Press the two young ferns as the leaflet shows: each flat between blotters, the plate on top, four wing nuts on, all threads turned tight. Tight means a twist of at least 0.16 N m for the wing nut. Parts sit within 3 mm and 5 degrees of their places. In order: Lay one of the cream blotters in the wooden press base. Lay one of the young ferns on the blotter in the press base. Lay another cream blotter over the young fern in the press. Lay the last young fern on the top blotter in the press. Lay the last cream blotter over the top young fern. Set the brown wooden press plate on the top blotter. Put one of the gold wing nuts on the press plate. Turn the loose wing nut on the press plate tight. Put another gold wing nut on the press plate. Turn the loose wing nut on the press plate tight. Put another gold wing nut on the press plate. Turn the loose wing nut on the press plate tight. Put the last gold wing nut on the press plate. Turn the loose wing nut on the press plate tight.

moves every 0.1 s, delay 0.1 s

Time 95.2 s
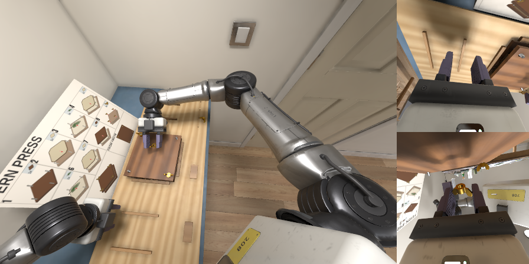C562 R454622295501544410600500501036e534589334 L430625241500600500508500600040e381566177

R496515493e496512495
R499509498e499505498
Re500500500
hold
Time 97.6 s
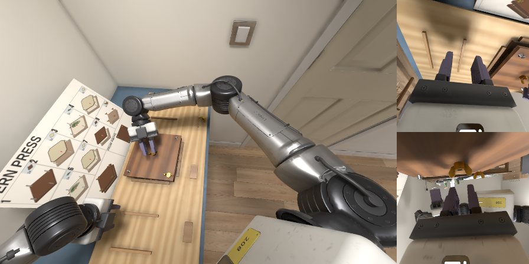C562 R454623293534567434587504548017e520581330 L430625241500600500508500600040e381566177

R501502503520463513500
R499503503517463516500
R498502503515463518500
R497501504513463519500e497481499
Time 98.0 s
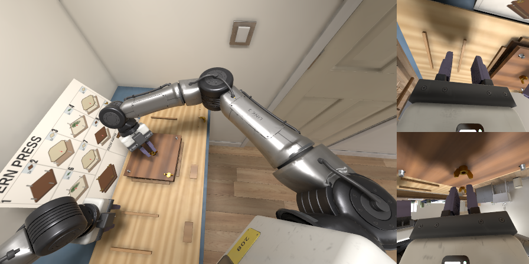C562 R453624294541586470554504584017e513573327 L430625241500600500508500600040e381566177

R496500503510463521500e503483503
R495500502506463522500e509489507
R494500500503463523500e515495510
R494500500501464523500e518499511
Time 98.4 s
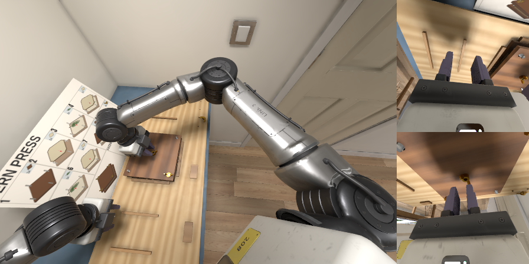C562 R451624295519598497500503600017e516568329 L430625241500600500508500600040e381566177

R496500499500472518500
R497500499500482512500
R498500499500491506500
hold
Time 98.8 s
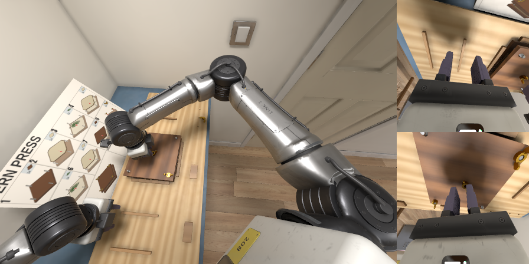C562 R450624294500600501470499595017e522568332 L430625241500600500508500600040e381566177

hold
hold
R501513502499497500500
R501524503499494500500
R501522502500495500500
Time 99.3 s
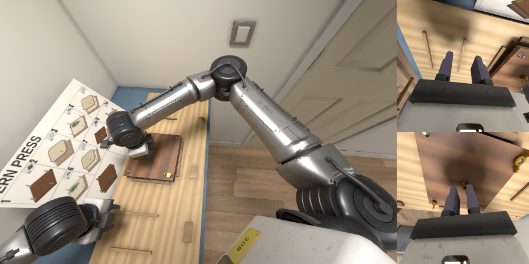C562 R450629295500600500466500594017e522572332 L430625241500600500508500600040e381566177

R500512501500498500483
R500504500500500500500
hold
R500500500
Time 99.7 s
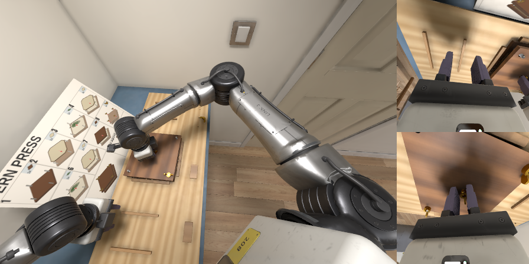C562 R450632295500600500464500593014e522573332 L430625241500600500508500600040e381566177

hold
hold
hold
hold
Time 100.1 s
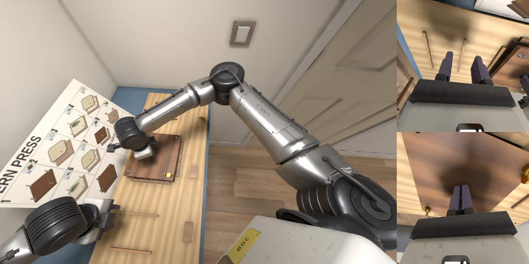C562 R450632295500600500464500593003e522573332 L430625241500600500508500600040e381566177

R497493498500501500500
R493486495500504500500
R483484487500510500500
R472485479500516500500e470491483
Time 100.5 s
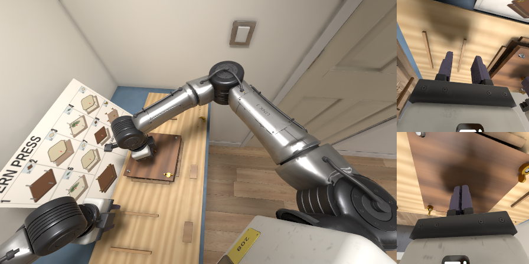C562 R448628294500600500468500595003e518571330 L430625241500600500508500600040e381566177

R461488470500522500500e459492474
R457491467500524500500
R465495472500520500500
R477497482500514501500
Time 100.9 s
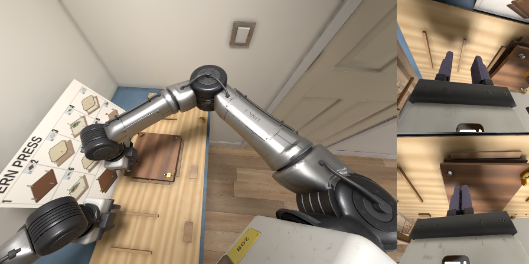C562 R431624280501600500502500600003e502570319 L430626241500600500508500600040e381567177

R489499492500507501500
hold
hold
hold
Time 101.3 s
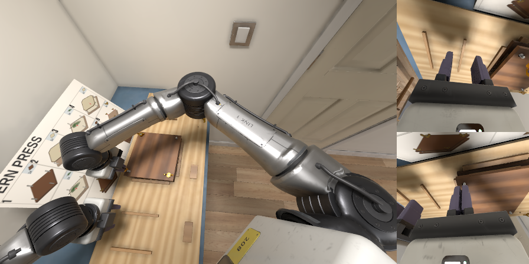C562 R428624278500600500508500600003e500570316 L430626241500600500508500600040e381567177

R500506501
R500511502
R500512501
R500510500
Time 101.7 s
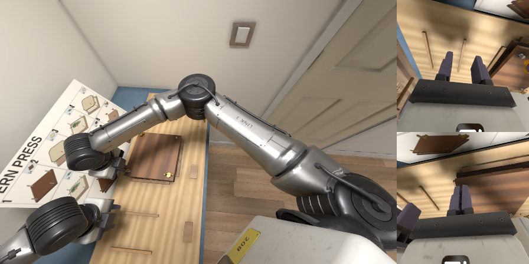C562 R428627278500600500508500600003e500572316 L430626241500600500508500600040e381567177

R500508500
R500506501
R500506500
R500506500
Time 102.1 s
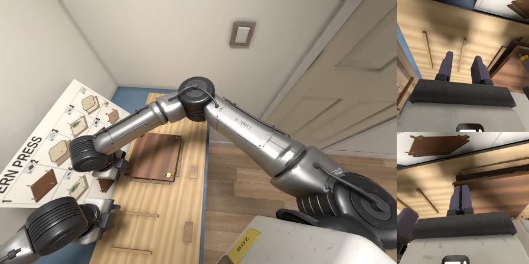C562 R428630279500600500508500600003e500574316 L430626241500600500508500600040e381567177

R500504500
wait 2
R500501500500500500540
R500501500500500500540
R500501500500500500540
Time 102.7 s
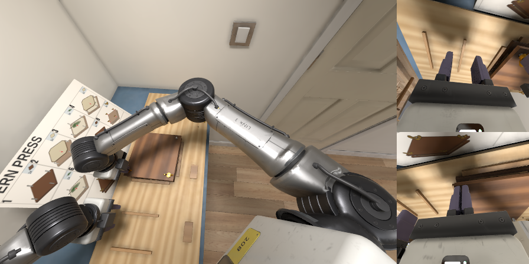C562 R428631278500600500508500600003e500575316 L430626241500600500508500600040e381567177

R500501500500500500540
R500501500500500500533
hold
hold
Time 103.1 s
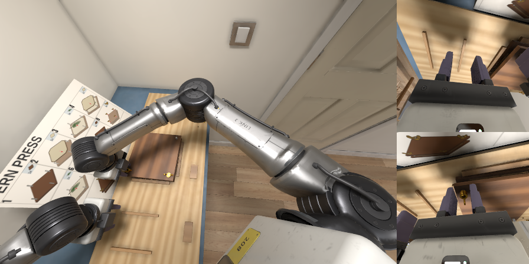C562 R428631279500600500508500600038e500575316 L430626241500600500508500600040e381567177

hold
hold
hold
R495501503
R487505508
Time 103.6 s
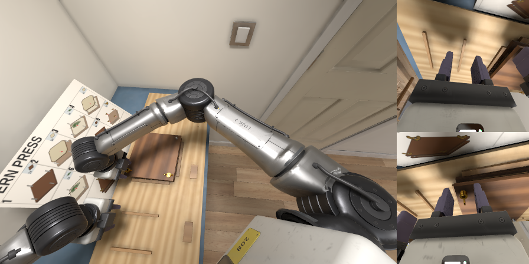C562 R426632279500600500508500600044e499575316 L430626241500600500508500600040e381567177

R485506513
R489503517e498498498
R497500518
R503500519
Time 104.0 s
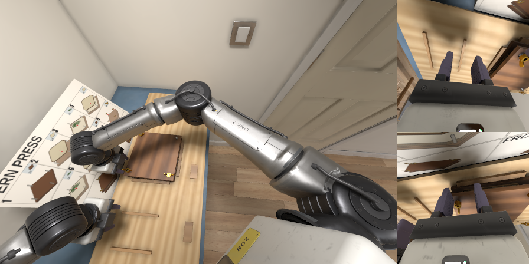C562 R422633285500600500508500600045e498575314 L430625241500600500508500600040e381566177

R513500516
R525500511
R534500503
R538501497
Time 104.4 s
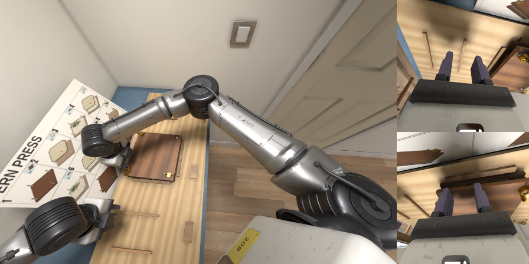C562 R433633289499600500508500600044e506575321 L430625241500600500508500600040e381566177

R531501490
R516500485
R503500481
R497501480
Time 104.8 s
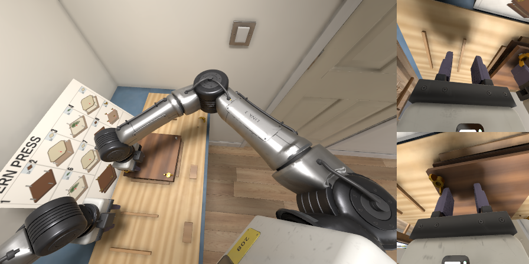C562 R439633284500600500508500600044e510575324 L430625241500600500508500600040e381566177

R488501483e484499488
R476500489e480498484
R466500498
R463500503
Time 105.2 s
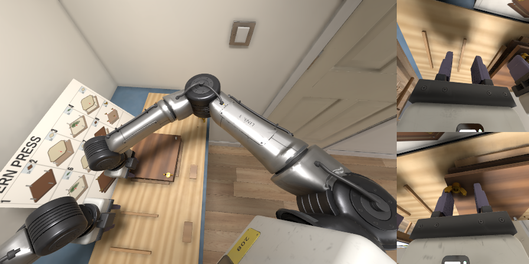C562 R430633280500600500508500600044e502575318 L431626241500600500508500600040e381566177

R470500509
R484500515
R497500520
R503500521
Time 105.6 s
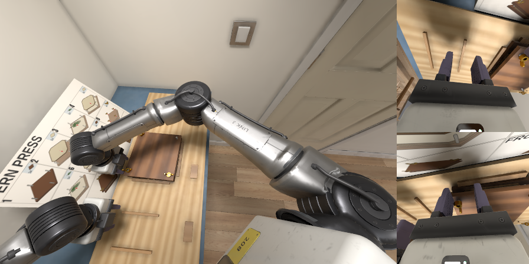C562 R422633285500600499508501600045e498576314 L430626241500600500508500600040e381566177

R512500517
R525500510
R534500503e524496521
R537500497e525495520
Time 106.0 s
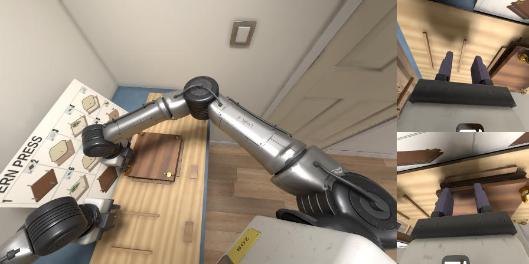C562 R431633289499600500508500600044e506575321 L430626241500600500508500600040e381567177

R530500490e517497513
R516501484e505499504
R504500481
R497501480
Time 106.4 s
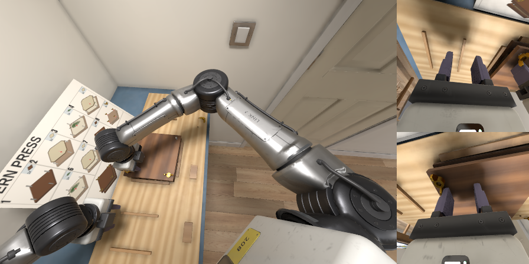C562 R439633284500600500508500600044e510574324 L430625241500600500508500600040e381566177

R488501483
R476501489
R467500497
R463500503
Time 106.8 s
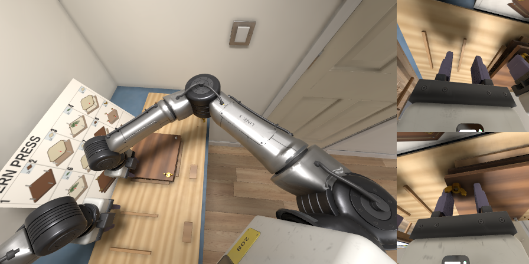C562 R430633280500600500508500600044e502575318 L431625241500600500508500600040e381566177

R471500510
R485500515
R496500519
R503500520
